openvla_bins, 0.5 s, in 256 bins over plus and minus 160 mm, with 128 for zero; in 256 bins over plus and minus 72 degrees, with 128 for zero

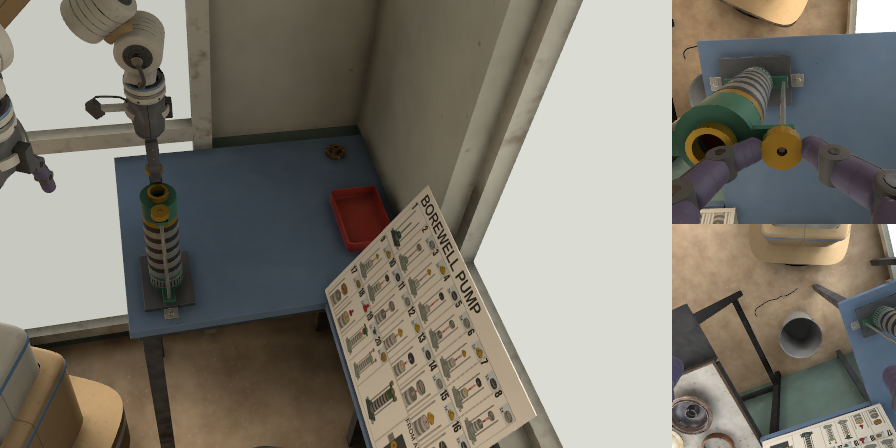R -360 4 797, -12 66 74, 17 -72 67, 126, tips 0 -74 146, 0 74 147. L -297 -96 1147, -11 66 75, -25 -74 62, 22, tips 0 18 146, 0 -20 146. Base. Camera 1080, 11 -66 -75

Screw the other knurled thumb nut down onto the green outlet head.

128 128 128 128 128 128 255 128 128 128 128 128 128 128 128 128 117 195 205 14 128 127 128 128 128 128 128 128 128
